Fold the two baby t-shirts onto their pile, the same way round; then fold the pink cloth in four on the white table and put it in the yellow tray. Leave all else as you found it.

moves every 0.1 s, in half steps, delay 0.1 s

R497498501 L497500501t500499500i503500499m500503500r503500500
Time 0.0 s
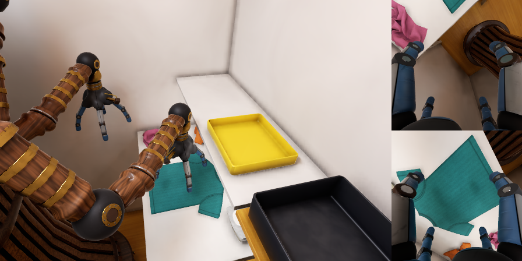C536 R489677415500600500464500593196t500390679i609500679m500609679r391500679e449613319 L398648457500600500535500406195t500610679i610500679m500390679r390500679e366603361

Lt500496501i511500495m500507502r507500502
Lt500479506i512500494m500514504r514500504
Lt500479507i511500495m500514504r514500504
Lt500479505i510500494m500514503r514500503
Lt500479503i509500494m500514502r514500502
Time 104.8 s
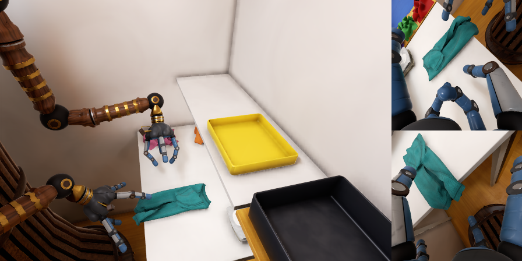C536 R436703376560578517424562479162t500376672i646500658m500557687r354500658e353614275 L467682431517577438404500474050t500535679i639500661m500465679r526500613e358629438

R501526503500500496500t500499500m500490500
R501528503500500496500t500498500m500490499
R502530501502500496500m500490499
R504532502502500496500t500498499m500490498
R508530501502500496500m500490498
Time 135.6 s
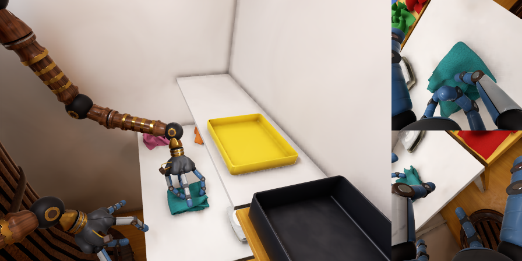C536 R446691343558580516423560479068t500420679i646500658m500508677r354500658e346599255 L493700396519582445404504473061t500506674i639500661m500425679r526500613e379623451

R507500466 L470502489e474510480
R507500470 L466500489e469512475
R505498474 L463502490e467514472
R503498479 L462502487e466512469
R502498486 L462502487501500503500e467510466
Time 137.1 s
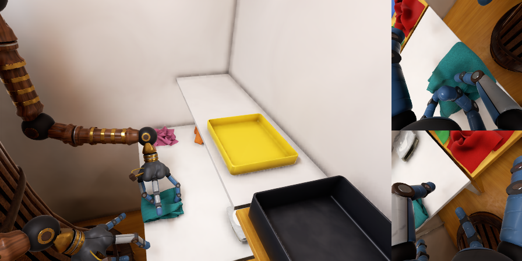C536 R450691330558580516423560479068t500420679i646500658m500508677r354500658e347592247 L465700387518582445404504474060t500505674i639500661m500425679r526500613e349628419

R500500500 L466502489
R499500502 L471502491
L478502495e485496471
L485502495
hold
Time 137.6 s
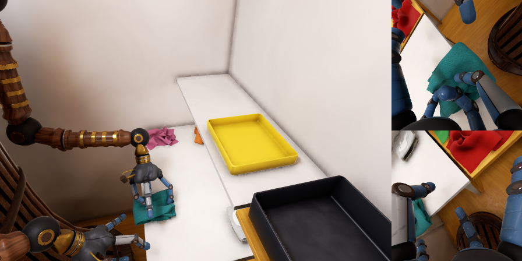C536 R450692330558580516423560479068t500420679i646500658m500508677r354500658e347592247 L459700385518582445404504474060t500505674i639500661m500425679r526500613e344627412

L496502498
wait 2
Rt500498502
Rt500494501
Rt500493501
Rt500492500
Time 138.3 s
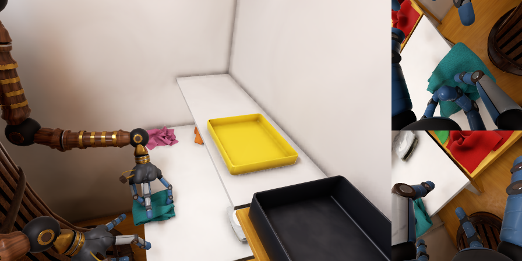C536 R450692330558580516423560479072t500416680i646500658m500508677r354500658e347592247 L458700385518582446403504474060t500505674i639500661m500425679r526500613e344627411

Rt500493500
Rt500493500
Rt500494500
Rt500494500
Rt500494500
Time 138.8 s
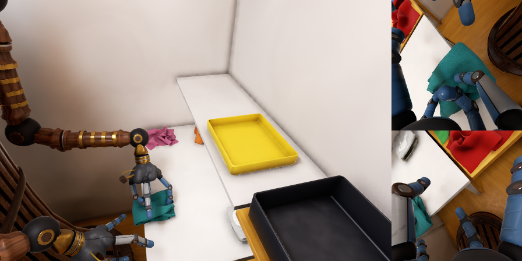C536 R450692330558580516423560479085t500404680i646500658m500508677r354500658e347592247 L458700385518582446403504474060t500505674i639500661m500425679r526500613e344627411

Rt500494500
Rt500494499
Rt500493499
Rt500493499 L496500498
Rt500494499 L496490500
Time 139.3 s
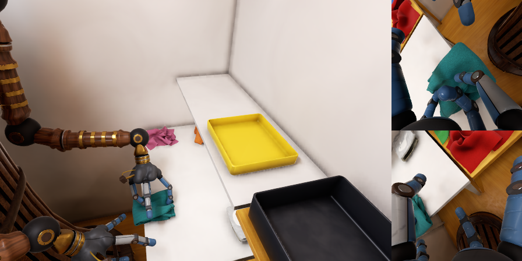C536 R450692330558580516423560479096t500393679i646500658m500508677r354500658e347592247 L458700385518582446403504474060t500505674i639500661m500425679r526500613e344627411

Rt500493498 L497476501
R497500503t500493498 L498460505
R497500507t500493498 L497448512
R493500516t500494498 L495442531
R490500526501500498500t500494498 L495444550499500502500
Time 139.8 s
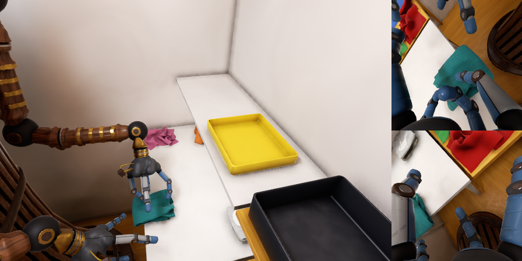C536 R449692331558580516423560479107t500382676i646500658m500508677r354500658e347593248 L458689388518582446404504474064t500509676i639500661m500425679r526500613e342627410

R486502535 L500456568
R483504543501500498500 L506468579498500504500
R482506545e483518534 L508478585
R480506548500500496500e484518536 L508484585498500504500
R481506551e488520536 L508490585
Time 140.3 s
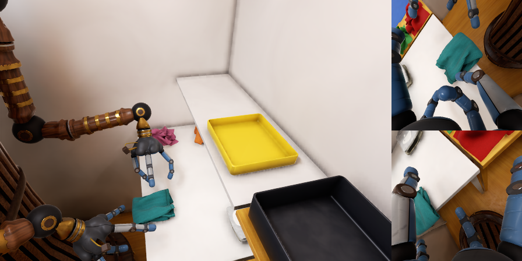C536 R445693342560579516424562479111t500378675i646500658m500508677r354500658e343598256 L459680408516582445404502473064t500509676i639500661m500425679r526500613e348628418

R482508554501500498500 L509494587499500502500
R480512559501500498500 L507496587
R480514568502500496500 L508496585502502501500
R479518572502500496500 L508498585504500502500
R478520573 L508498585504500502500
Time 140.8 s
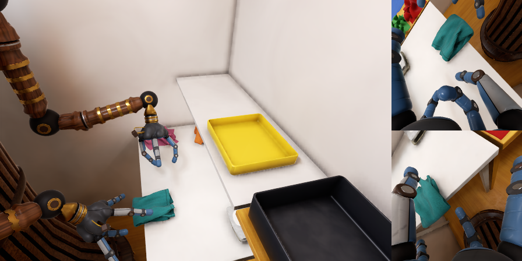C536 R441696357562577516426564480111t500378675i646500658m500508677r354500658e342603265 L462679429515582446403501474064t500509676i639500661m500425679r526500613e354629428

R480526570502500496500e504528550 L508500585504500502500
R484534561e505526548 L511498584504500500500
R489538550501498498500e511524540 L509498572504500500500
R493540536501498498500 L509498557504500502500
R496536523 L509498539
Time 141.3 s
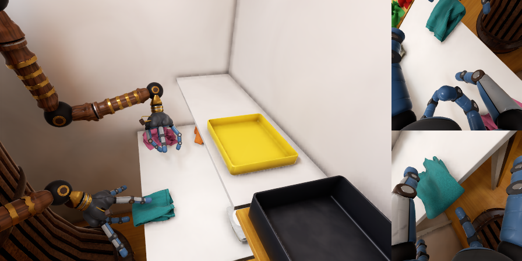C536 R437705374564575517428566480111t500378675i646500658m500508677r354500658e344611279 L464679451514584448403501474064t500509676i639500661m500425679r526500613e360628442

R498526514503500499500 L506496527
R497512507 L501498513
hold
hold
hold
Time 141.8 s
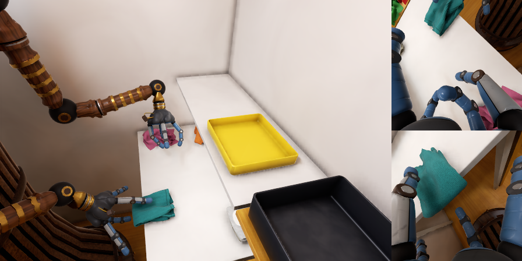C536 R437710377565574517428567480111t500378675i646500658m500508677r354500658e346613282 L465679457514585448403500474064t500509676i639500661m500425679r526500613e363627447

R501500498
hold
R501500498
R502500496
hold
hold
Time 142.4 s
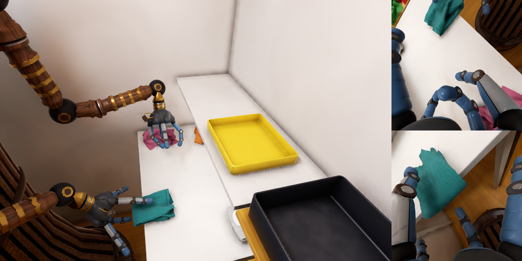C536 R438710377565574517428567480111t500378675i646500658m500508677r354500658e346614282 L466679457514585449403500474064t500509676i639500661m500425679r526500613e363627447

hold
R502498501
R508498501
R512500503
R515500505
R520498505
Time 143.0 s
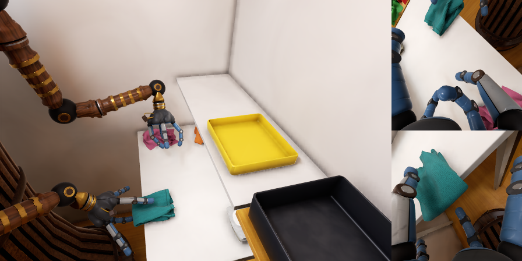C536 R440710377565574517428567480111t500378675i646500658m500508677r354500658e347615283 L466679457514585449403500474064t500509676i639500661m500425679r526500613e363627447

R524498506
R526500505
R526498505
R520488505
R514480504
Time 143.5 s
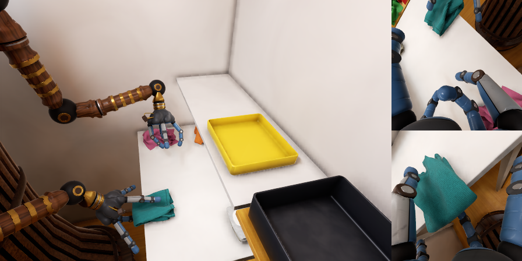C536 R446710379565574517428567480111t500378675i646500658m500508677r354500658e351617285 L466679457514585449403500474064t500509676i639500661m500425679r526500613e362627447

R508476501
R504472500
R501476498
R501480498
R500484500
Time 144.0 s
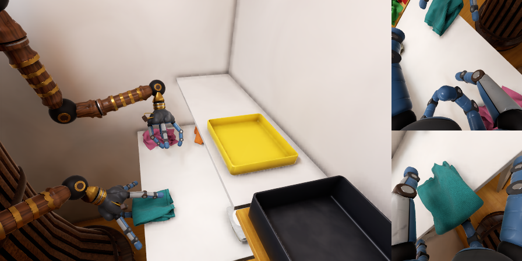C536 R448703380564575517428567480111t500378675i646500658m500508677r354500658e351616284 L466679457514585449403500474064t500509676i639500661m500425679r526500613e362627447

R500488500
R498494499
hold
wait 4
R498498499
hold
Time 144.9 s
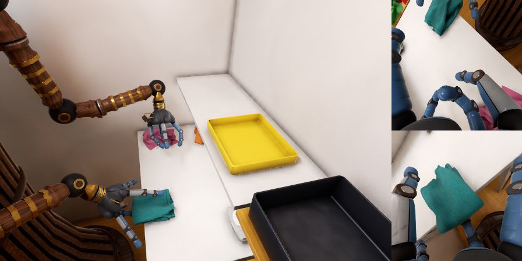C536 R449701380565574517428567480111t500378675i646500658m500508677r354500658e351616284 L466679457514585449403500474064t500509676i639500661m500425679r526500613e362627447

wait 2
Rt500504501
Rt500524510
Rt500524509
Rt500526508
Rt500527505
Rt500527503
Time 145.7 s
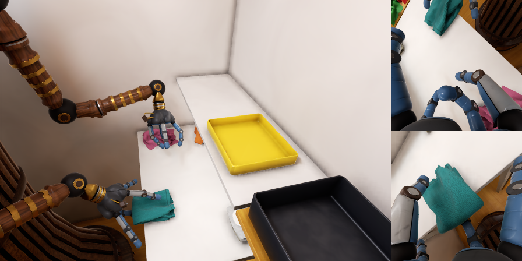C536 R448701380565574517428567480081t500408686i646500658m500508677r354500658e351616284 L466679457514585449403500474064t500509676i639500661m500425679r526500613e362627447

Rt500527501
Rt500524500
Rt500520499
Rt500518499
Rt500517498
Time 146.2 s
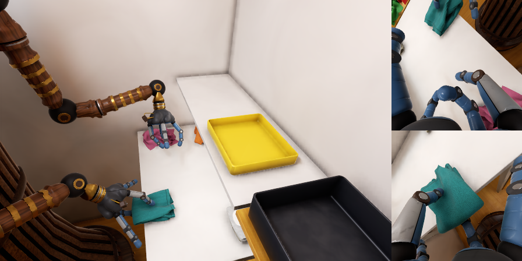C536 R448701380565574517428567480040t500448687i646500658m500508677r354500658e351616284 L466679457514585449403500474064t500509676i639500661m500425679r526500613e362627447

Rt500516498
Rt500516497
Rt500516496
Rt500516496
Rt500516495
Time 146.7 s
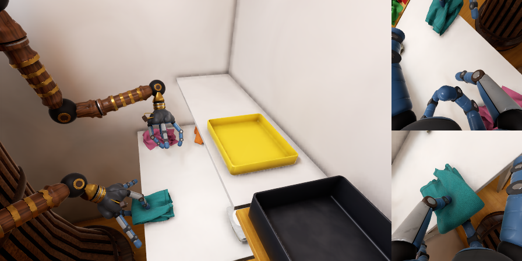C536 R448701380565574517428567480017t500472684i646500658m500508677r354500658e351616284 L466679457514585449403500474064t500509676i639500661m500425679r526500613e362627447

Rt500515495
Rt500516493
Rt500515493
hold
hold
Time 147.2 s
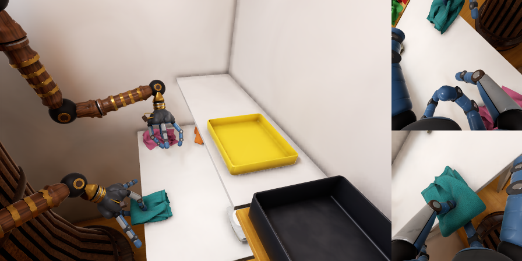C536 R449701380565574517428567480007t500486680i646500658m500513680r354500658e351616284 L466679457514585449403500474064t500509676i639500661m500425679r526500613e362627447

hold
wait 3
R500490500499500502500
R504480500498500504500
R510468502499500508500
R514458502498500510500
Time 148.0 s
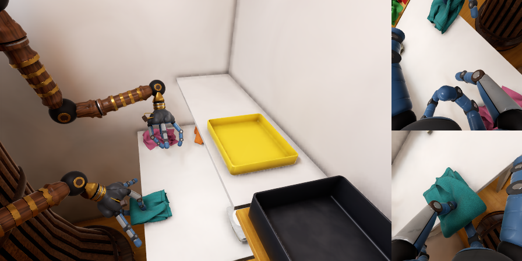C536 R449699380563576517427565480007t500488679i646500658m500515680r354500658e352616283 L466679457514585449403500474064t500509676i639500661m500425679r526500613e362627447

R521448503496500514500
R528440502495500515500e519514522
R534436502496502518500
R534438502496502518500
R538440499496504518500
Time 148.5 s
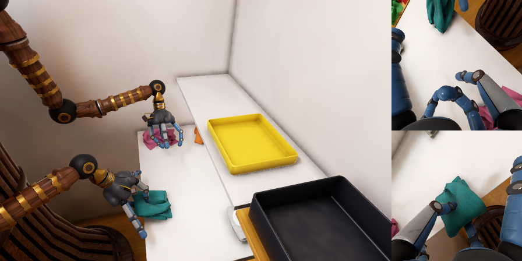C536 R455685380553583514419555478007t500489679i646500658m500515681r354500658e356619287 L466679457514585449403500474064t500509676i639500661m500425679r526500613e362627447

R541442497497506521500
R544446491500512520500
R543450487503518519500
R538456484506524516500
R532464482508530512500
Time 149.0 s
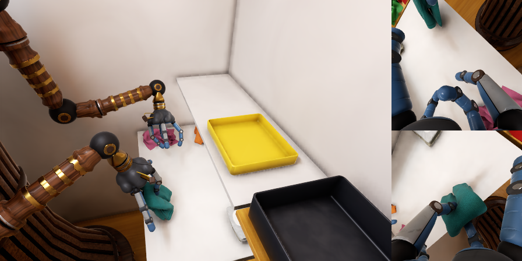C536 R466671379539592511409540486007t500489679i646500658m501515681r354500658e366625299 L466679457514585449403500474064t500509676i639500661m500425679r526500613e362627447

R529472480508532510500
R524478480509532509500
R522484481510532507500
R519488482510532507500
R517490481510532507500
